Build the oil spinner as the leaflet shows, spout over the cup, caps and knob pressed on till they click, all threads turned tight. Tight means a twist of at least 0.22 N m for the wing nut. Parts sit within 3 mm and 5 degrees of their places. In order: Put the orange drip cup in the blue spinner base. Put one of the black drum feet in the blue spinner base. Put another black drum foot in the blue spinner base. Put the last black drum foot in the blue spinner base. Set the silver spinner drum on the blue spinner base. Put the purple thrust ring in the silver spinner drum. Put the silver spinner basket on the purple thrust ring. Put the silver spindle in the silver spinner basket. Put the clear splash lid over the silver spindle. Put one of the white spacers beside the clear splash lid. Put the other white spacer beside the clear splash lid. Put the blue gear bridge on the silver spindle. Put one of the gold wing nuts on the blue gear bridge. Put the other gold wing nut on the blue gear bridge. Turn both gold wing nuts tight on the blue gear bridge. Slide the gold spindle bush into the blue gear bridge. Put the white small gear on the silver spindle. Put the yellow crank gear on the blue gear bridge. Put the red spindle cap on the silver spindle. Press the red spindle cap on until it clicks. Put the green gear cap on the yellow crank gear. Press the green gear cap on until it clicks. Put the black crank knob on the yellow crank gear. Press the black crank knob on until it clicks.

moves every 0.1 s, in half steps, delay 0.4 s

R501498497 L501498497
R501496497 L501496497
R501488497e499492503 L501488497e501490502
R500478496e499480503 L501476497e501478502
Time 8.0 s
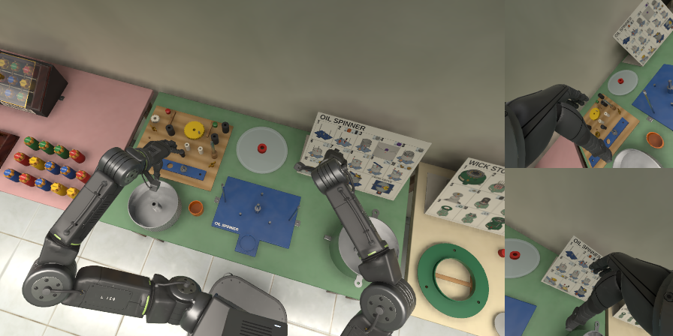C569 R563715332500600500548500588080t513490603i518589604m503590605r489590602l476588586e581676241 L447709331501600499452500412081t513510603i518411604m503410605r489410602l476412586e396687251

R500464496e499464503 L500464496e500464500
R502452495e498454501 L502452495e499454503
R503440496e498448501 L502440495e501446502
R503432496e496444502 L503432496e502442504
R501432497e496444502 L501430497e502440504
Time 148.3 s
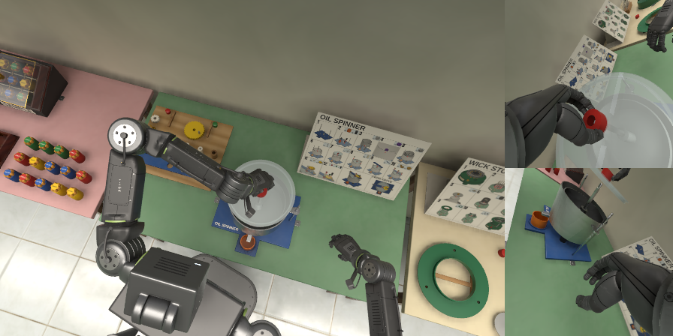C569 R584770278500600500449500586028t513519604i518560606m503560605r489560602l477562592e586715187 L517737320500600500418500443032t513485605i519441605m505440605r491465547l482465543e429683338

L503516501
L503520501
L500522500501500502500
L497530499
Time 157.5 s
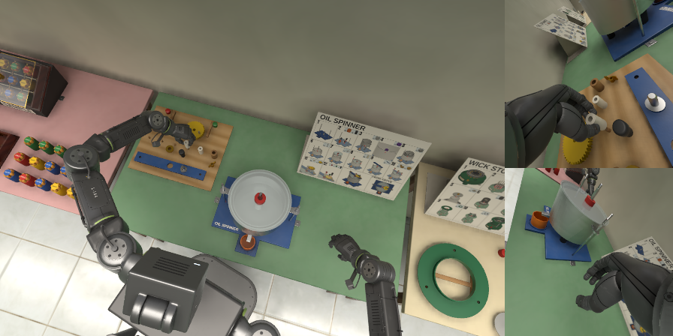C569 R583770278500600500449500586028t513519604i518560606m503560605r489560602l477562592e586714187 L445790386500600500400500492013t512475604i520450605m505450605r492465547l482465543e381717332

L601416426e527456515
L601418426e536454519
L601418426e544456522
L601420426e551452522
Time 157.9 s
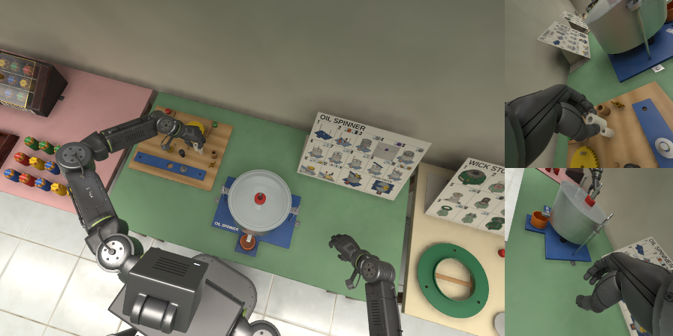C569 R584770278500600500449500586028t513519604i518560606m503560605r489560602l477562592e586714187 L457779378500600500400500492012t512475604i520450605m505450605r492464547l482465543e380713332

L601424426
L604428423502500499500
L605432422
L607436421e584448520
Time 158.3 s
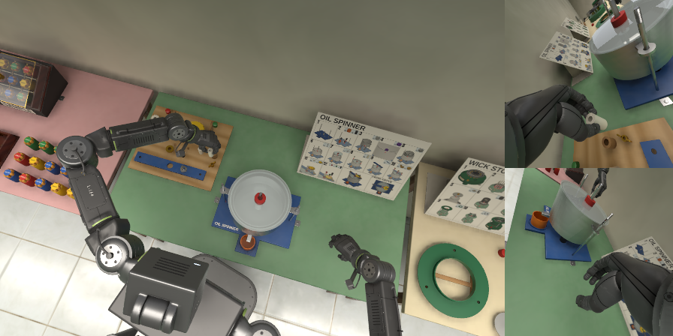C569 R584770278500600500449500586028t513519604i518560606m503560605r489560602l477562592e586715187 L473766366500600500400500492012t513475604i520450605m505450606r492464547l482465543e385706334

L609440420t501490497e598446517
L611444419499500498500t500491498i499505499m500505498e602446512
L612450418t500492498e610448506
L614456417i499505498e614450499
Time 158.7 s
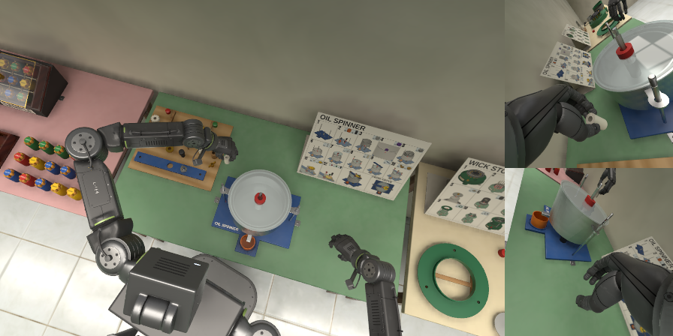C569 R584770278500600500449500586028t513519604i518560606m503560605r489560602l477562592e586715187 L492753353499600501400499492012t513475604i520450605m505450606r492464547l482465543e398696338

L616460416t501490497
L615464414t501488497i499506498
L615466414t502487496m499506497
L615468414e623472471
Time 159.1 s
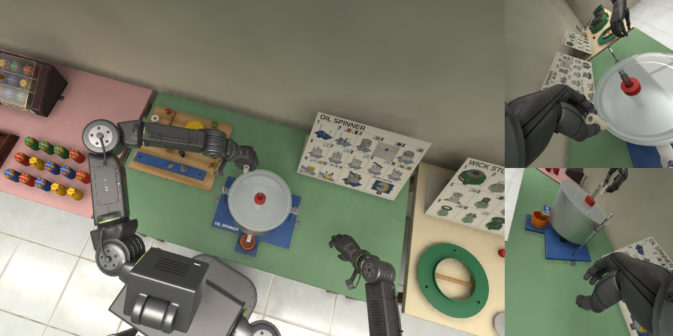C569 R584770278500600500449500586028t513519604i518560606m503560605r489560602l477562592e586715187 L508745342499600501400499492013t513475604i520450605m506450606r492464547l482465543e411689340

L613468415e621474463
L609470420i498507497e617478456
L594478430e600488459
L571494447e578498467
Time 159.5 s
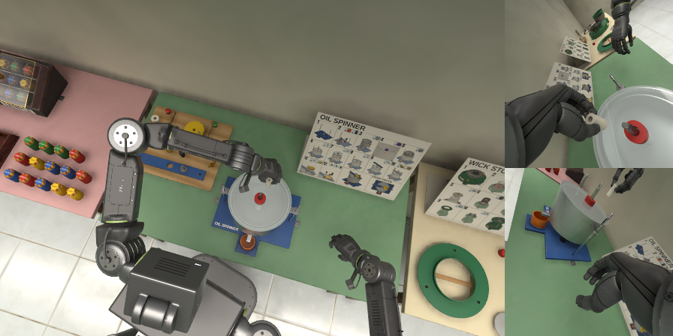C569 R584770277500600500449500586028t513519604i518560606m503560605r489560602l477562592e586715187 L529739327499600500400499492012t513475604i520450605m505450606r492464547l482465543e435682337

L545512466
L522532481
L505536493t500492498i499505499m500504499r500499500
L499526498
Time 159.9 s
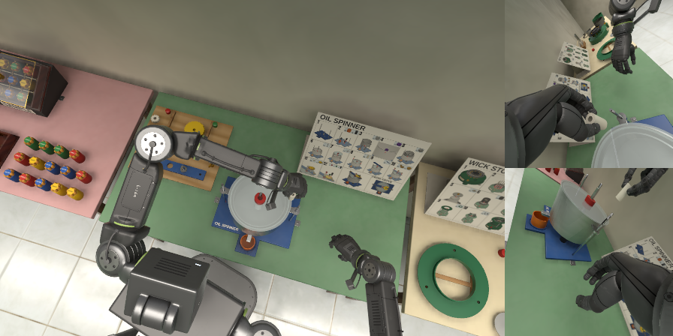C569 R584770277500600500449500586028t513519604i518560606m503560605r489560602l477562592e586715187 L546735314499600500400499492012t513474604i520450605m505450605r492464547l482465543e452679330

L497512499
L497504499
hold
hold
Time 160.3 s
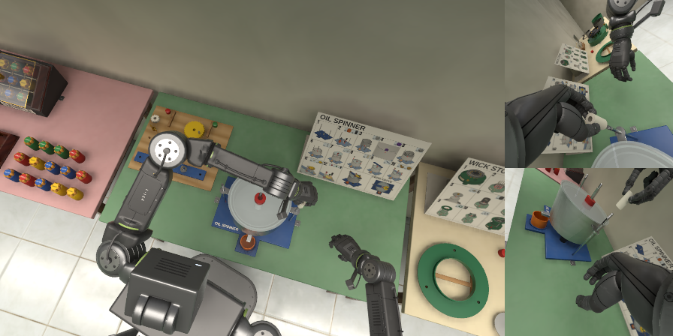C569 R584770278500600500449500586028t513519604i518560606m503560605r489560602l477562592e586715187 L550739311499600500400499492012t513475604i520449605m505450606r492464547l482465543e456681329

hold
hold
L496498500
hold
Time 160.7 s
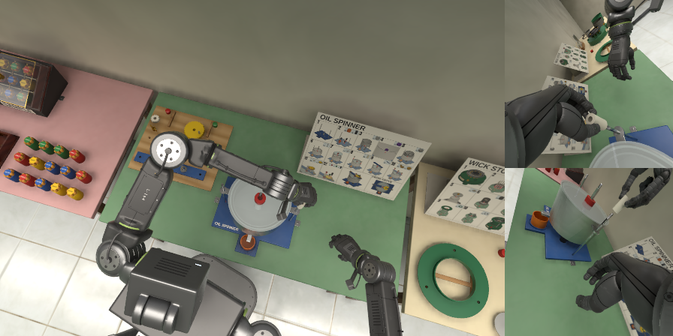C569 R584770277500600500449500586028t513519604i518560606m503560605r489560602l477562592e586715187 L550740311500600500400500492012t513475604i520450605m505450606r492464547l482465543e456681329

hold
L494504501499500498500
L494508501
L494514501
L496518500
L497526499
L497536499
L497550499e513518502
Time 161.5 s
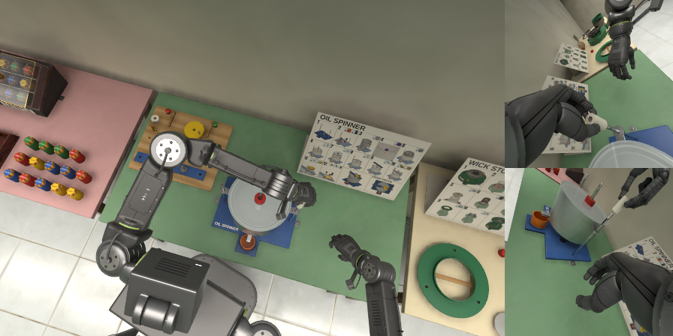C569 R584770277500600500449500586028t513519604i518560606m503560605r489560602l477562592e586715187 L550741312500600500400500492012t513475604i520450605m505450606r492464547l482465543e455682330

L497560499e515524503
L497566499e515526503
L497566499e515528503
L497552499
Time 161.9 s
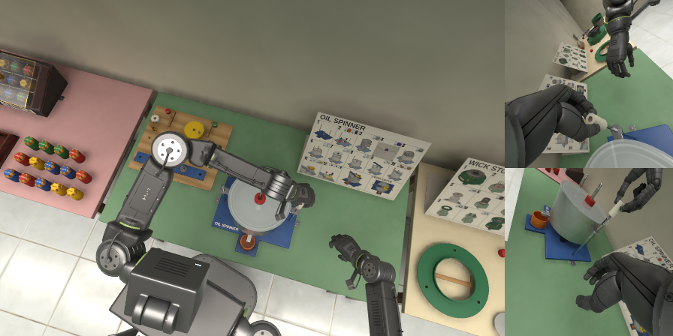C569 R584770277500600500449500586028t513519604i518560606m503560605r489560602l477562592e586715187 L550745312500600500400500492013t513475604i520450605m505450606r492464547l482465543e456683330

L496538497
L495522498
hold
hold
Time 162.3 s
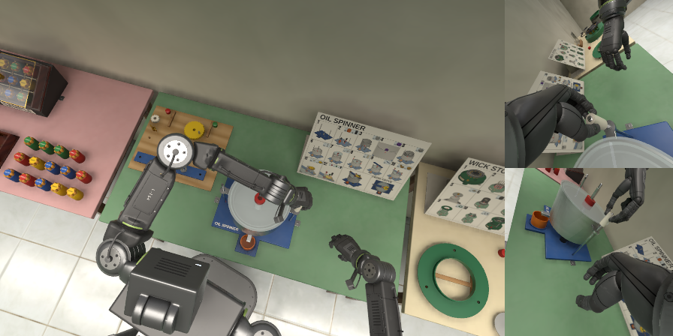C569 R584770277500600500449500586028t513519604i518560606m503560605r489560602l477562592e586715187 L550755312500600500400500492012t513475604i520450606m505450606r492464547l482465543e458687331

hold
hold
L497496499t499494498i499504498m500503498
Lt500498499i500502499m500501499
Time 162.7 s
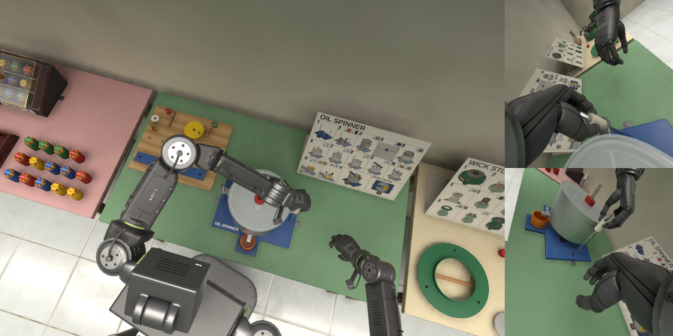C569 R584770277500600500449500586028t513519604i518560606m503560605r489560602l477562592e586715187 L550760312500600500400500492012t513475604i520450606m505450606r492464547l482465543e459689331

L497494499t500501500i500499500m500499500
L497490499t500501500m500499500
L497474499t500502500i500498500m500498500
L497452499t500502500i500497500m500498500
L496426500t500505500i500492500m500493500r500501501l500501501
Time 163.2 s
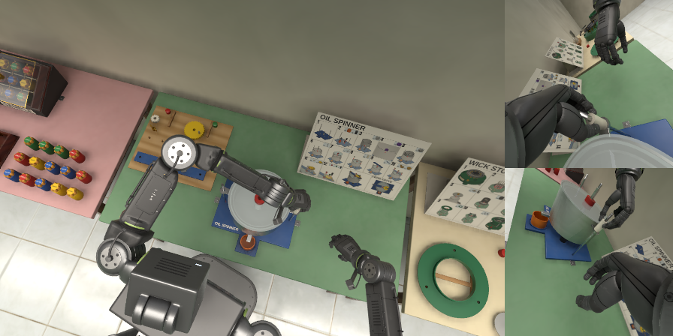C569 R584770277500600500449500586028t513519604i518560606m503560605r489560602l477562592e586715187 L550760312500600500400500492014t512475604i520449605m505449606r492464547l482465543e459689331

L494414501t500510500i500488500m500487500r500500503e481462494
L480426509t500508500r500502505l500502504
L464452522r500501503l500501503
L437480544m500498499r500502504l501501505
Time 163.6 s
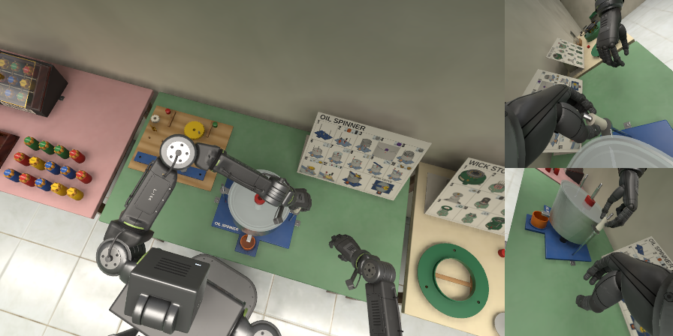C569 R584770278500600500449500586028t513519604i518560606m503560605r489560602l477562592e586715187 L550755312500600500400500492018t512478604i520446605m505447606r492464547l482465543e457686331

L414500563e414504534
L395512578r500501503l501501503e393512538
L384516584e385518536
L381518586l500500501e380526531
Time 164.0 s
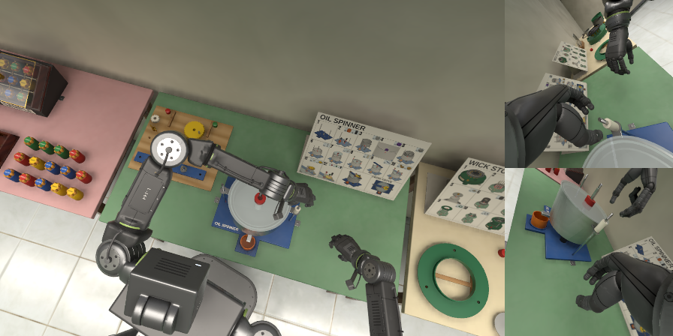C569 R584770277500600500449500586028t513519604i518560606m503560605r489560602l477562592e586715187 L547745314500600500400500492038t512486604i520435605m505435606r492465551l481467546e451682332

L379522587r500500501e379532525
L379528587e380538518
L381532586e385542511
L382538585e393548504
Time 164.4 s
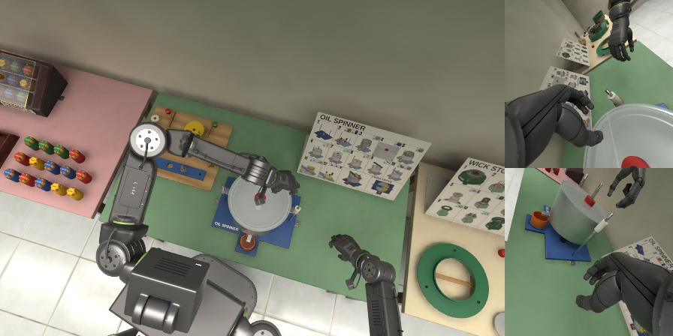C569 R584770278500600500449500586028t513519604i518560606m503560605r489560602l477562592e586715187 L534746324501600500400501492039t512486604i520435605m505435605r492467554l482468549e438683337

L384544584e396550498
L386550583e405550493
L388556582
L389562581
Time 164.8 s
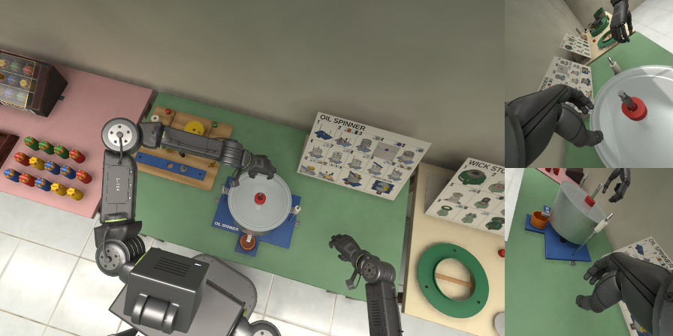C569 R584770278500600500449500586028t513519604i518560606m503560605r489560602l477562592e586715187 L513751340501600500400501492039t512486604i520435605m505435605r492467555l482467550e414691341

L393568579501502502500
L394572577
L395576576
L397578575
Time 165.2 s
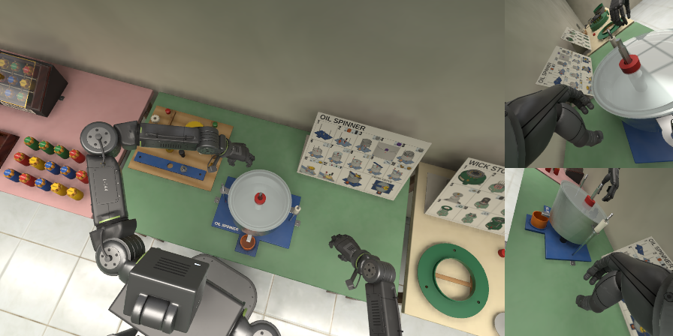C569 R584770278500600500449500586028t513519604i518560606m503560605r489560602l477562592e586715187 L495759354501600500400501492039t512486604i520435605m505435605r492467555l482467550e399699339

L397578575e467544486
L397580575e475538488
L401578573
L411574562
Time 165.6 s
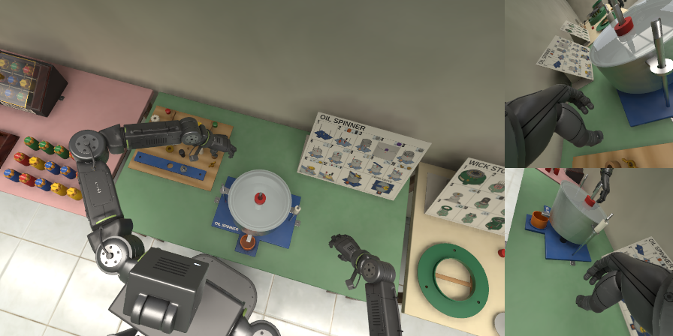C569 R584770278500600500449500586028t513519604i518560606m503560605r489560602l477562592e586715187 L479770367501600500400501493039t512486604i520435605m505435605r492467555l482467550e389708337

L429568550500500500500
L453564530
L476558515
L491542505
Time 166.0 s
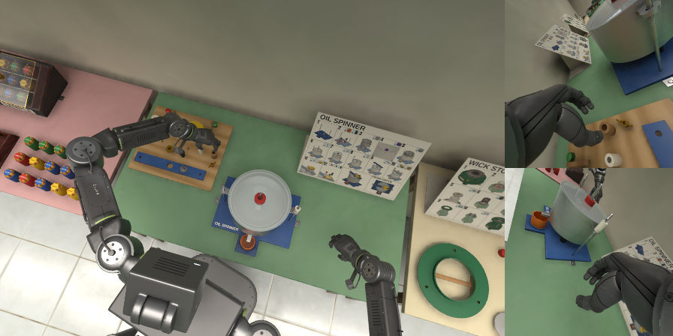C569 R584770278500600500449500586028t513519604i518560606m503560605r489560602l477562592e586715187 L463783379501600500400501492039t512486604i520435605m505435605r492467555l482467550e386715335

hold
hold
hold
hold
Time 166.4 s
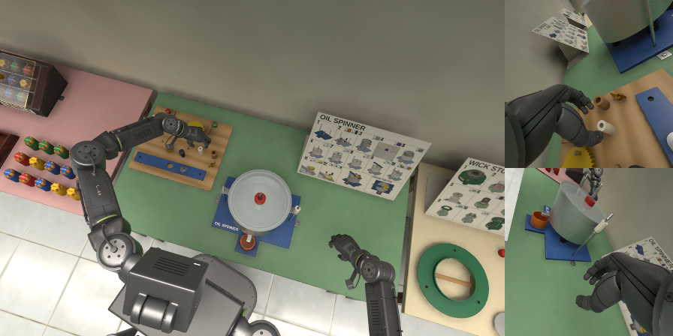C569 R584770278500600500449500586028t513519604i518560606m503560605r489560602l477562592e586715187 L456793384501600499400501493039t512486604i520435605m505435605r492467555l482467550e387720335

hold
hold
L501498497
L503498496
hold
